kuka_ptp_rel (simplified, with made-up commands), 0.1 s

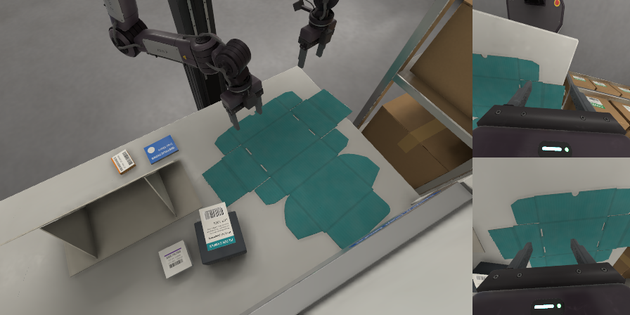R joints -17 9 -21 121 1 -91 22, 368 -115 132, 18 5 -98, -1 100 5, 78. L joints 33 59 -60 124 -83 -35 144, 314 204 138, 4 -4 -100, 0 100 -4, 78. Torso joints 931. Base. Camera 710 -378 734, -38 23 -90, 61 79 -6

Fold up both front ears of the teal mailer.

R: PTP_REL {A1 -3.65, A2 -5.02, A3 7.43, A4 0.40, A5 -2.42, A6 3.73, A7 -6.61}
R: GRIP(69.9)
L: PTP_REL {A1 4.00, A2 -4.11, A3 -5.65, A4 -3.08, A5 1.85, A6 -0.80, A7 1.61}
L: GRIP(70.0)
SET_torso({t1 -1.3})
